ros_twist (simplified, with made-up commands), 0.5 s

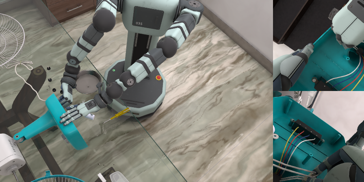R 627 -334 147, 76 -57 -32, 65 71 27, 0, tips 12 32 104, 14 46 105, 5 38 52, -8 37 46. L 659 -227 158, 35 -34 -87, -54 69 -48, 25, tips 47 -87 62, 22 -120 81, 4 -128 86, -15 -122 81. Camera 1059 -27 1133, -51 3 -86, -13 99 11

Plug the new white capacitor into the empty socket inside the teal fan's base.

right_twist: {linear: {x: 0.005, y: -0.004, z: -0.002}, angular: {x: 0.00, y: 0.00, z: 0.00}}
right_gripper: {position: 0.000}
right_thumb: {thumb_x: 0.000, thumb_y: 0.000, thumb_z: 0.000}
right_index: {index_x: 0.000, index_y: 0.000, index_z: 0.000}
right_middle: {middle_x: 0.000, middle_y: 0.000, middle_z: 0.000}
right_ring: {ring_x: 0.000, ring_y: 0.000, ring_z: 0.000}
left_twist: {linear: {x: 0.000, y: 0.000, z: 0.000}, angular: {x: 0.00, y: 0.00, z: 0.00}}
left_gripper: {position: 0.022}
left_thumb: {thumb_x: 0.000, thumb_y: 0.000, thumb_z: 0.000}
left_index: {index_x: 0.000, index_y: 0.000, index_z: 0.000}
left_middle: {middle_x: 0.000, middle_y: 0.000, middle_z: 0.002}
left_ring: {ring_x: 0.000, ring_y: 0.000, ring_z: 0.000}
